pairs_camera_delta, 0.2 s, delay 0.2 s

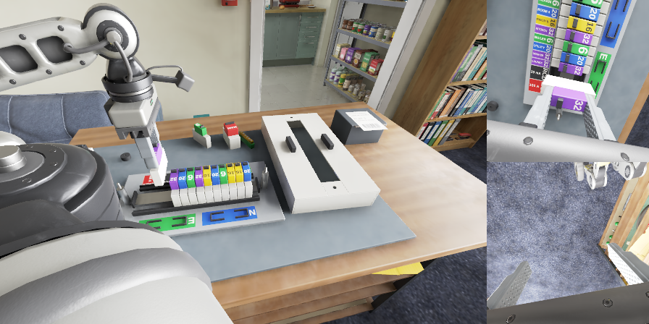R 430 204 -68, 0 77 64, -66 -48 58, 110. L -177 -16 425, 0 76 64, 15 64 -76, 42. Base. Head 49 40. Camera 412, 0 -77 -64

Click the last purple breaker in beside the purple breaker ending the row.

R: position x=+0 y=+0 z=+0 | L: position x=+1 y=+11 z=+9 rotation rx=+0.0 ry=-0.1 rz=-0.1 grip=-13 | base forward=+0 left=+0 turn_left=+0.0 | head pan=-0.1 tilt=+0.0
